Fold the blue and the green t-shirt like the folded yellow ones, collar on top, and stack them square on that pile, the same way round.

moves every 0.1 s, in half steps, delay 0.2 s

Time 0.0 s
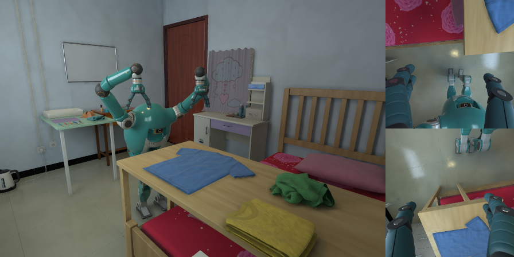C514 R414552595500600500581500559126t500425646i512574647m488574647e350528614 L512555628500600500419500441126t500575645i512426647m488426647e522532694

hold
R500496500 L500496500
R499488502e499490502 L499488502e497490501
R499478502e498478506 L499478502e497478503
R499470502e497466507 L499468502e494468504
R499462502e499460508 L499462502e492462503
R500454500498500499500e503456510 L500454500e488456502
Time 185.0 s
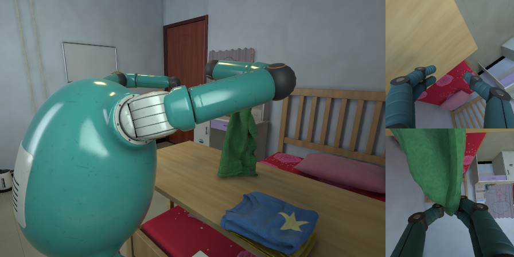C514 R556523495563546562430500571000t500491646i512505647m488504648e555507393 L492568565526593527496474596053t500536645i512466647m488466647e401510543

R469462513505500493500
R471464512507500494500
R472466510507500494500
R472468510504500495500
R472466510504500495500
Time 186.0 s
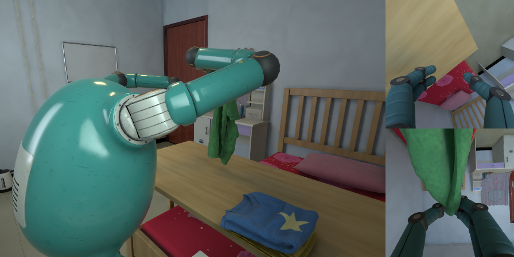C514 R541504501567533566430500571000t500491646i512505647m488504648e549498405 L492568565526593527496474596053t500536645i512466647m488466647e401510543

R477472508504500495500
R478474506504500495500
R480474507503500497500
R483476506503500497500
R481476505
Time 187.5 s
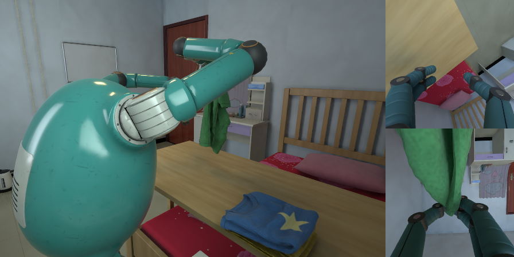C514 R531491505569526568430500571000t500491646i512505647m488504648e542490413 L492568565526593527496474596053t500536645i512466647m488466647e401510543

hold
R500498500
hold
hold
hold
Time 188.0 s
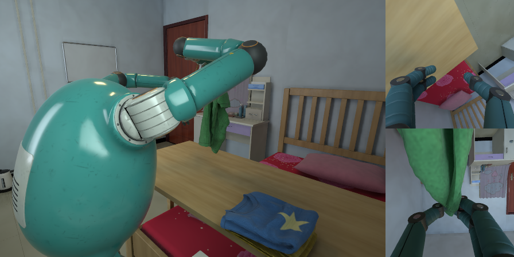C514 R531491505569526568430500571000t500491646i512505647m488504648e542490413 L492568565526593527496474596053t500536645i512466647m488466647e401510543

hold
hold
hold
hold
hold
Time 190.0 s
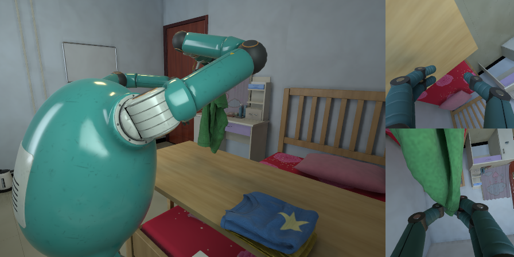C514 R529491502567535566433489574000t500491646i512505647m488504648e542490413 L492568565526593527496474596053t500536645i512466647m488466647e401510543

R493498486502504520500t500518491i500488494m500484492
R495500487502506520500t500512495i500492497m500489495
R493500486502506522500e500494494
R491500485502504522500e499486487
R493498486504504523500i500492496e499482480
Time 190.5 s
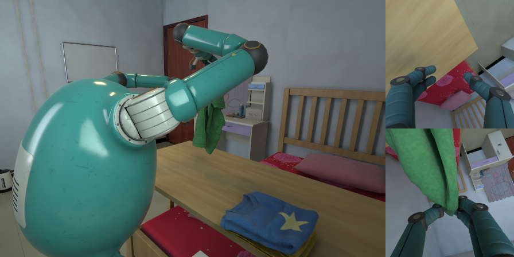C514 R527492498562546564440475576000t500491646i512505647m488504648e542491412 L492568565526593527496474596053t500536645i512466647m488466647e401510543

R493500486503506525500e500486485
R493502486503506525500e504498491
R492500488503506525500e506506496
R492498488502506527500e504504495
R493500486502506527500e503496488
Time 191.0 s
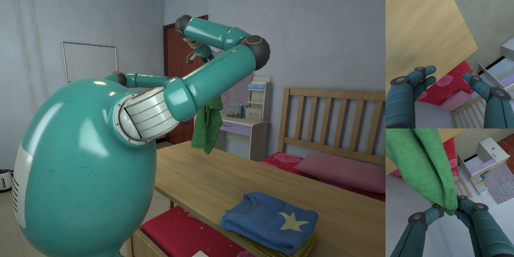C514 R524492494553557563451461578000t500491646i512505647m488504648e542488409 L492568564526593526496474596053t500536645i512466647m488466647e401510543

R493500486504510523500e498484484
R492504488504516521500e495484491
R489502489502518520500e493484495
R491500490502520520500e490478494
R491500490502522520500e491482496
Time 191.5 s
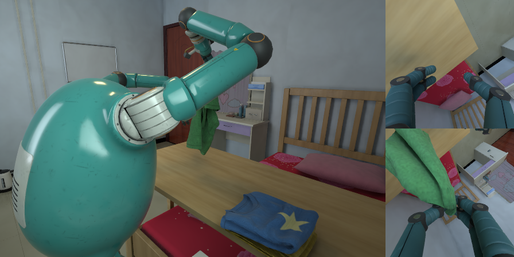C514 R522493490544566560468449580000t500491646i512505647m488504648e543486406 L492568564526593527496474596053t500536645i512466647m488466647e401510543

R489500489504520523500e494490500
R491504490502520522500e495490496
R491500490502522520500e491480490
R491502490504522523500e492484493
R491502490504520523500
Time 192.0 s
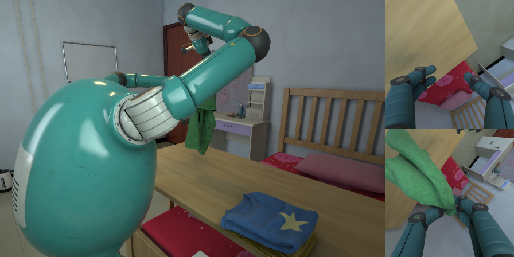C514 R519493487541574554495443582000t500491646i512505647m488504648e540482405 L492567565526593527496474596053t500536645i512466647m488466647e401510543

R493500491502520522500
R493504491502522522500e497494497
R491502490504522523500e493480486
R491500490504522521500
R493502491502522522500
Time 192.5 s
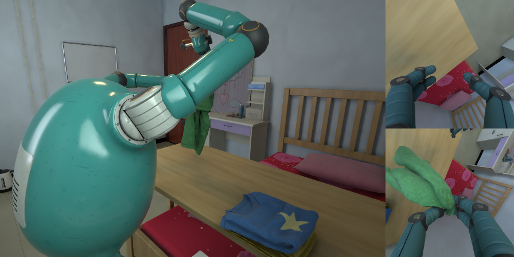C514 R517494484535581548524443579000t500491646i512505647m488504648e539479404 L492568565526593526496474596053t500536645i512466647m488466647e401510543

R493500491504522523500
R493504491504522523500
R493504491502522522500
R491502490502520522500
R490500492504522521500
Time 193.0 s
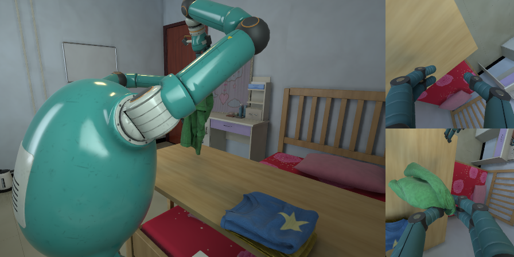C514 R515495482526586544551449569000t500491646i512505647m488504648e539478402 L492568565526593527496474596053t500536645i512466647m488466647e401510543

R492500493503526519500
R490502492501526513500
R490504494502526512500
R488502493502528512500
R490502494500528511500
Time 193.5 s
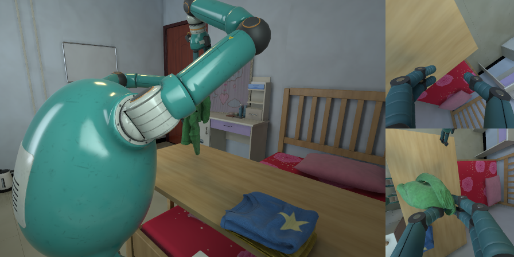C514 R512495479520589540574459554000t500491646i512505647m488504648e539478402 L492568565526593527496474596053t500536645i512466647m488466647e401510543

R490500494500528511500
R490502494502526512500e493488497
R490502494502526512500
R490500494502526512500
R491504496502526512500
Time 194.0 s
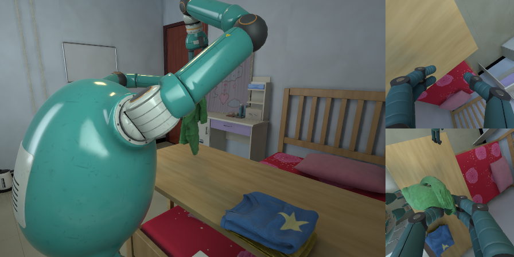C514 R509496477521591536588466534000t500491646i512505647m488504648e537476402 L492568565526593527496474596053t500536645i512466647m488466647e401510543

R488502497502526512500
R488500497500524511500
R489500495500524511500
R489502495501524509500
R490502498503524510500
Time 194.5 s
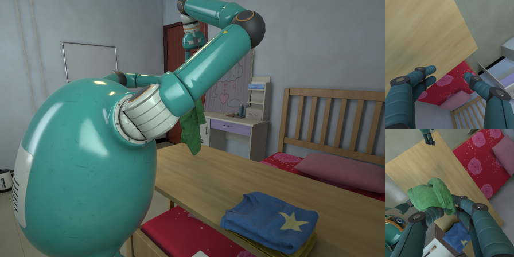C514 R506496476519593532597477508000t500491646i512505647m488504648e535474403 L492568565526593527496474596053t500536645i512466647m488466647e401510542

R490500498503522510500
R490500498501522509500
R490500498501522509500
R490500498501520509500
R492502499501520509500
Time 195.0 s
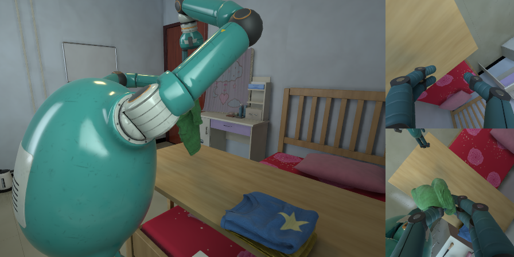C514 R503497475517594529598486486000t500491646i512505647m488504648e534473404 L492568565526593527496474596053t500536645i512466647m488466647e401510542

R492502499501520509500e491486490
R490500498501518509500e485476485
R491498496501518507500e489482485
R492500499501518507500
R494502500501518509500
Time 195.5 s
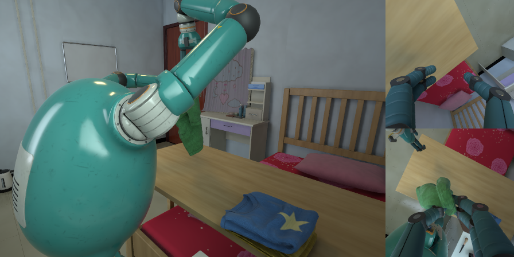C514 R501497475515595526594494468000t500491646i512505647m488504648e532470402 L492568565526593526496474596053t500536645i512466647m488466647e401510543

R492500499501516507500
R492500499501516507500
R494500500501514507500
hold
R500500500500502500500
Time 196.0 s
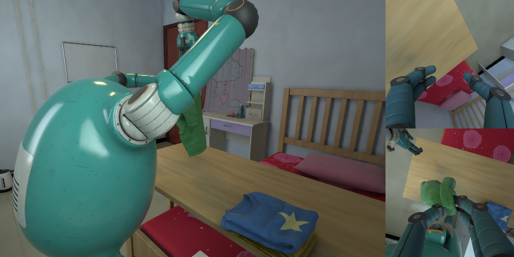C514 R498497474512596525588501453000t500491646i512505647m488504648e530468402 L492568565526593527496474596053t500536645i512466647m488466647e401510543

hold
hold
hold
hold
hold
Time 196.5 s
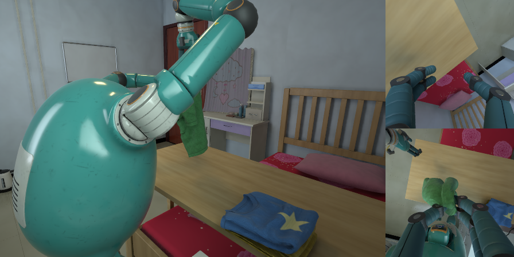C514 R498497474512596525586502450000t500491646i512505647m488504648e530468402 L492568565526593527496474596053t500536645i512466647m488466647e401510543

hold
hold
hold
hold
hold
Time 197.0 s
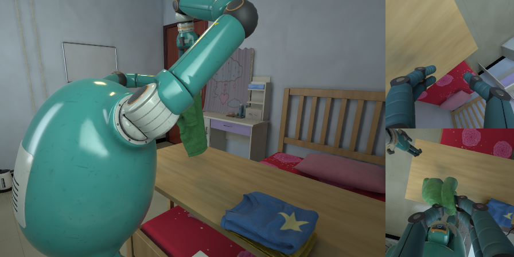C514 R498497474512596525587502450000t500491646i512505647m488504648e530468402 L492568565526593527496474596053t500536645i512466647m488466647e401510543

hold
hold
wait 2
Re491486485
Re478470474
Re474466474
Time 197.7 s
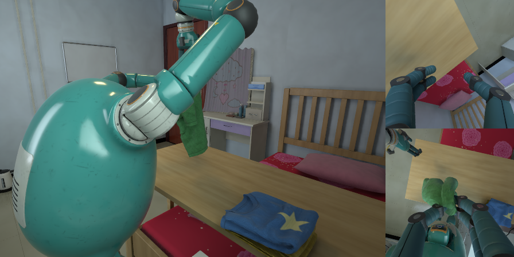C514 R498498474512596525587502450000t500491646i512505647m488504648e530468402 L492568565526593527496474596053t500536645i512466647m488466647e401510543

Re471466475
Re470468473
R503502499e469470476
Re466470477
R497498497e467474480
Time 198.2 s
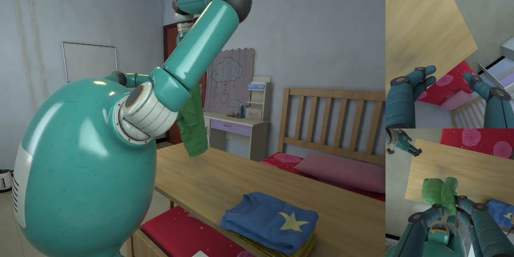C514 R498498474512596524587502450000t500491646i512505647m488504648e523459395 L492568564526593526496474596053t500536645i512466647m488466647e401510543

R484508487497502501500e487490488
R472516478497502503500e507504499
R469518476497500503500e516510502
R470522477495500502500e517512507
R472522480494500504500
